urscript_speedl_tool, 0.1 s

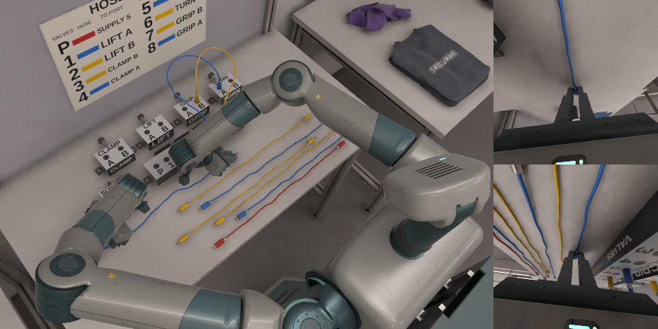R 52 1173 714, 50 74 45, -67 0 74, 13. L -334 1168 367, -50 74 -45, 67 0 -75, 13. Base. Camera 2038, 8 86 50, 100 -9 0

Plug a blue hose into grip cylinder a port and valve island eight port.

speedl(in_tool([-0.088, 0.001, -0.115, 0.01, 0.16, 0.04]), a=5) # right
rq_move(255) # right
speedl(in_tool([-0.122, 0.000, -0.184, -0.05, 0.20, 0.00]), a=5) # left
rq_move(255) # left
set_base([0.000, 0.000, 0.00])
